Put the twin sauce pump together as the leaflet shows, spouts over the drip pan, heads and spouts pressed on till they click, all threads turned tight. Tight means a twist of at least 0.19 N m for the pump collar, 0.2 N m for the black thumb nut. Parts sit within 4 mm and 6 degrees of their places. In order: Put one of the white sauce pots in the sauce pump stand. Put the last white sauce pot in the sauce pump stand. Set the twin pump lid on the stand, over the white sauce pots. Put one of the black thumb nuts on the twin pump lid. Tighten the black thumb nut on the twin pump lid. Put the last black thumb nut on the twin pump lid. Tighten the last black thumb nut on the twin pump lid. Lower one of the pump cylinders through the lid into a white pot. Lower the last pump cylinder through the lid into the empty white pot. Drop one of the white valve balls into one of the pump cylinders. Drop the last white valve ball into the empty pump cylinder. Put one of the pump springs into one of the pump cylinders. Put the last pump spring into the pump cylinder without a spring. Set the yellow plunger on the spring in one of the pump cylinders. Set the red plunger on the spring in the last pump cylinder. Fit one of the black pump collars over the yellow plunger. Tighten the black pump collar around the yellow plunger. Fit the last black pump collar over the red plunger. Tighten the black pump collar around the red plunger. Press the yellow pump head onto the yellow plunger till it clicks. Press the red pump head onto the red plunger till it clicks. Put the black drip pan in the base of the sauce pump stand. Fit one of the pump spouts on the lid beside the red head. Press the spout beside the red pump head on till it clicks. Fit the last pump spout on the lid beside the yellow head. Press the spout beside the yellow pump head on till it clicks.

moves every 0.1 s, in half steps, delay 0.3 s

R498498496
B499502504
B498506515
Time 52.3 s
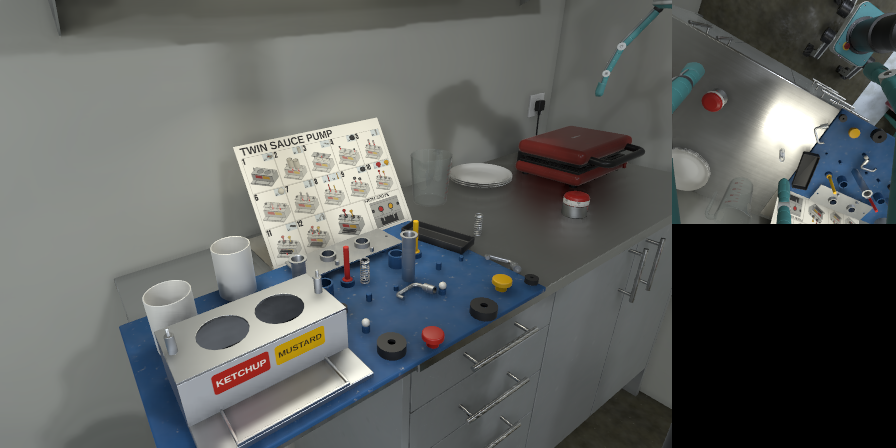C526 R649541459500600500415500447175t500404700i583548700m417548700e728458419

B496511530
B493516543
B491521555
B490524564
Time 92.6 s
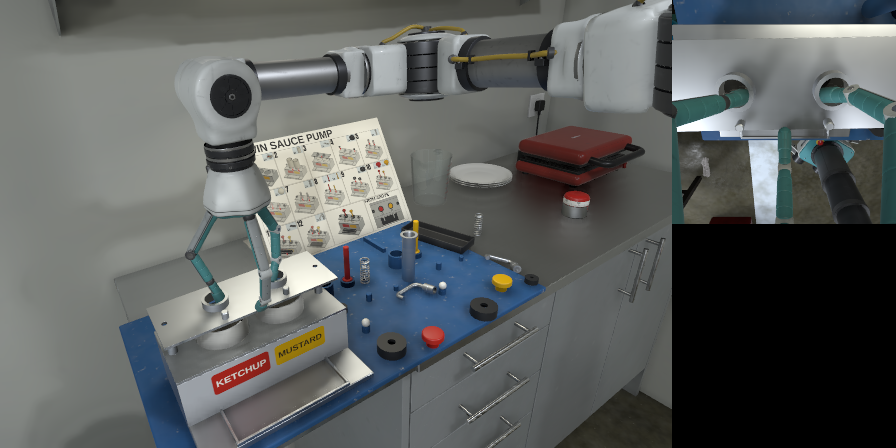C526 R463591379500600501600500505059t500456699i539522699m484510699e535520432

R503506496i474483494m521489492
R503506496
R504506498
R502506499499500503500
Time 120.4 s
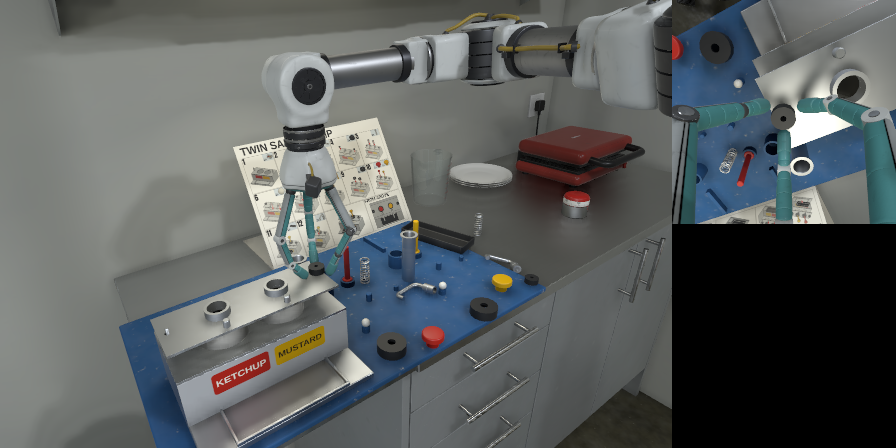C526 R485593402500600500403500526033t500477699i520512700m480511699e564517444

hold
hold
hold
Rt500502500i497498500m502499500
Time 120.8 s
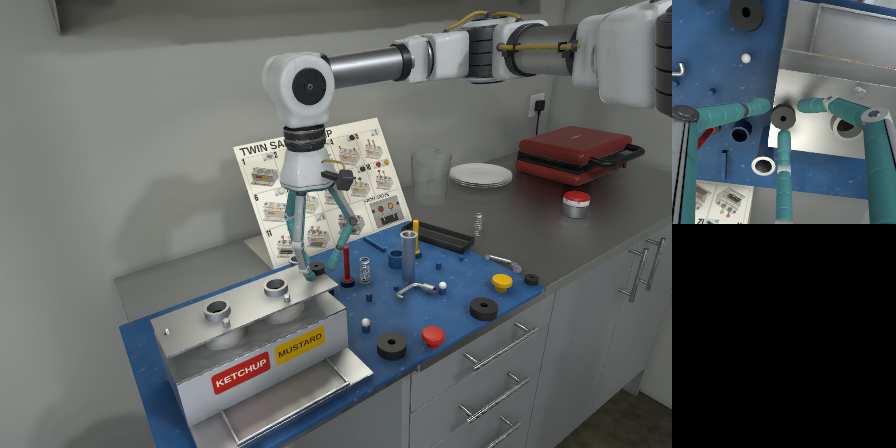C526 R485593402500600500402500478033t500477699i520512700m480511699e564516444

Rt500504500i495497500m504498500
Rt500504500m504498500
Rt500504500i495497500m504497500
Rt500504500i499499499m504497500
Rt500504500m500499500
Rt500506498i490494496m509495497
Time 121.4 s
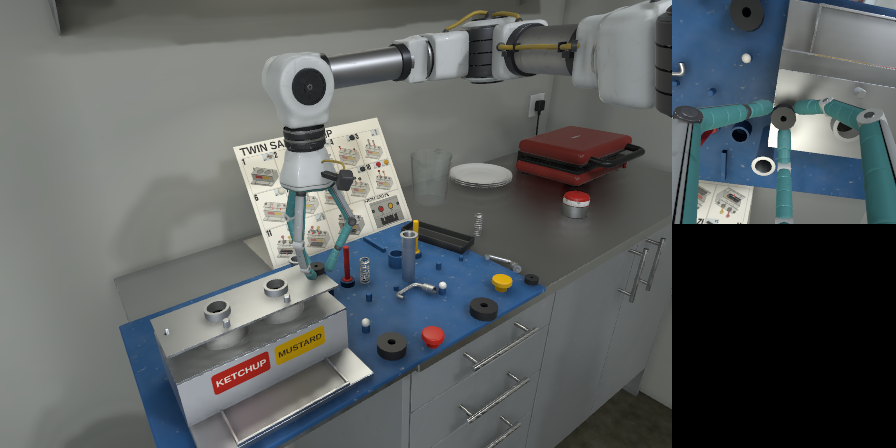C526 R485593402500600500402500479025t500480699i516509700m484510699e564516444

Rt500511496i482490494m516491494
R501496497500506500500t500512495i481489493m518489493
R503496496500542500500m517490493
R504496498500584500500t500512496
R504496498500612500500t500513496m517489493
R503496496500622500500i481489493
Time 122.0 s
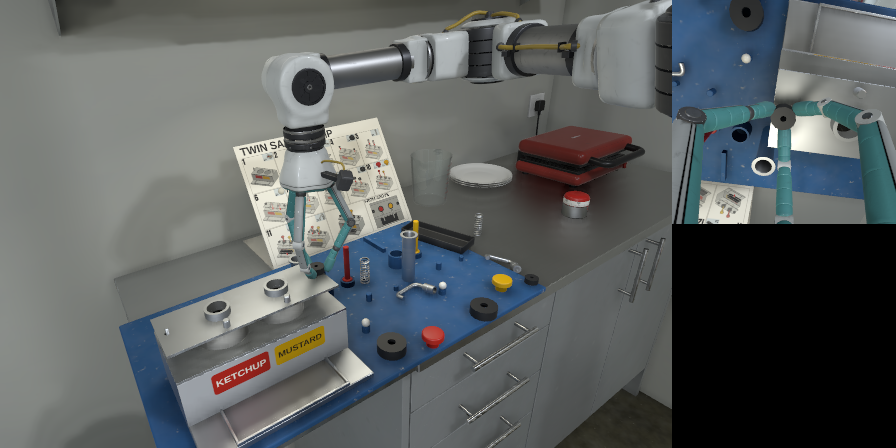C526 R485593402500600500402500480020t500483699i514508699m486509699e564516444

R503496496500624500500m517488493
R503496496500622500500t500514495i480489492m518487492
R503496496500622500500
R503496496500622500500i479488492m519487492
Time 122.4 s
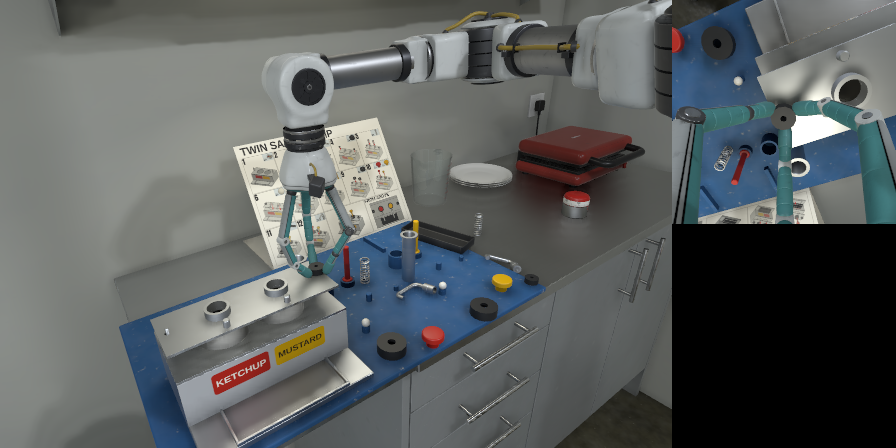C526 R485593402500600500408500540020t500483698i514508699m486509699e564516444

R503496496500624500500m519486491
R503496496500624500500t500515495i478488491m520486491
R503496496500624500500i478487491
R503496496500624500500m520485491e504492503
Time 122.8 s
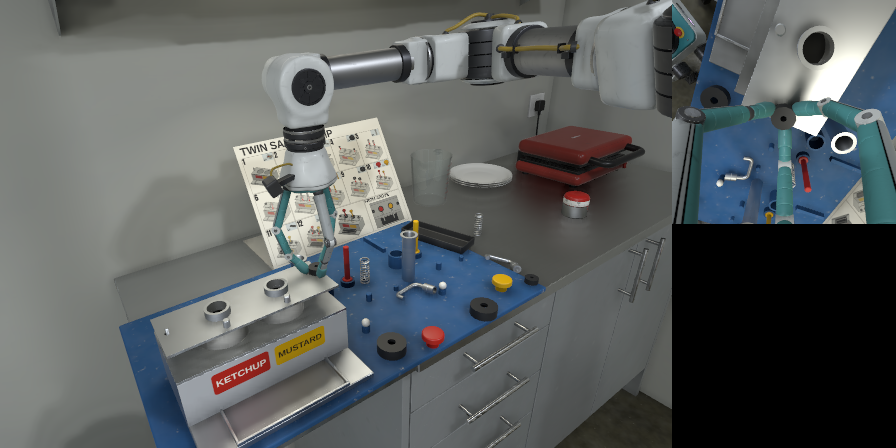C526 R485593402500600500462500593020t500484698i514508699m486509699e564517444

R502496495500624500500
R502496495500624500500t500517494i476487490m521484490
R502496495500622500500i475486489m522484489
R502496495500622500500
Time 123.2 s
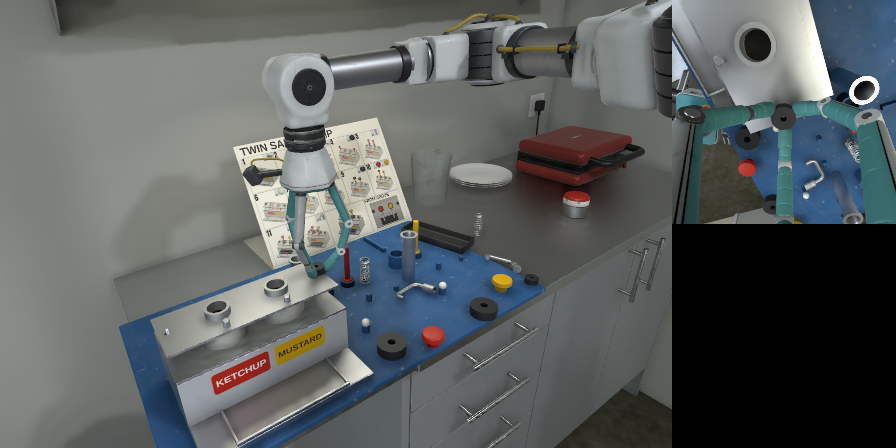C526 R485593402500600500539500592019t500484698i514508699m486509699e564517444

R502496495500622500500
R502496495500624500500
R500496496500624500500
R500496496500624500500
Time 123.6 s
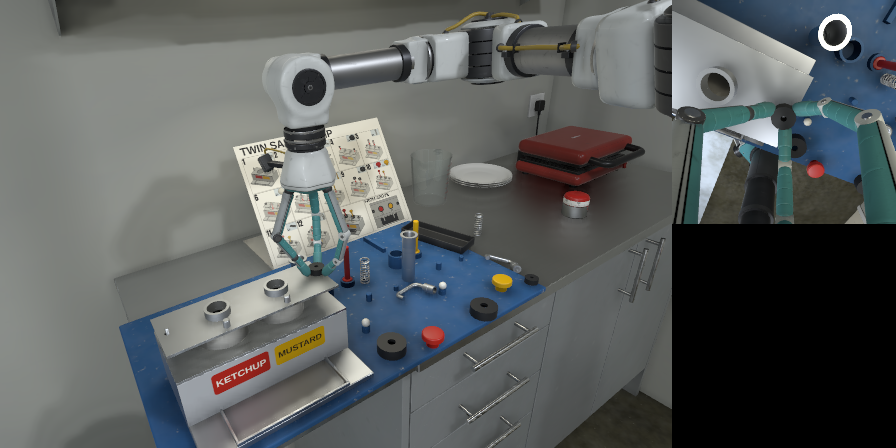C526 R486593402500600500593500538019t500484698i514508699m487509699e564516444

R501496497500622500500
R501496497500622500500
R501496497500624500500
R501496497500624500500
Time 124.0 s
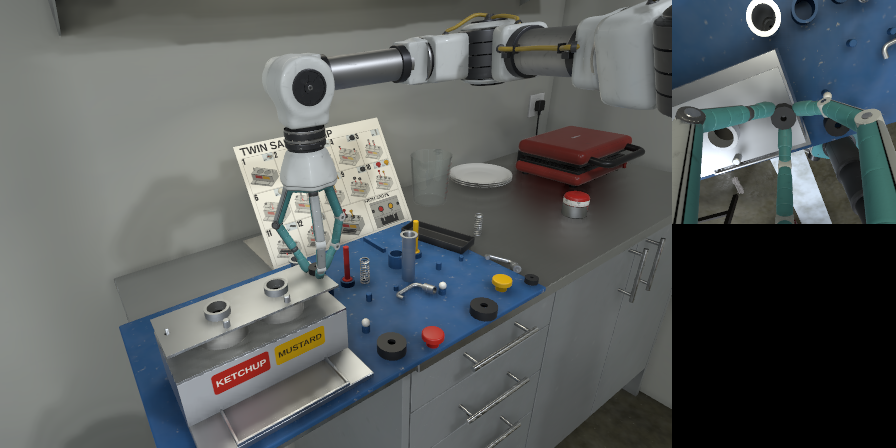C526 R486593402500600500592500461019t500484698i514508699m487509699e564517444

R501496497500624500500e504492503
R501496497500624500500m521483490
R501496497500624500500
R501496497500622500500
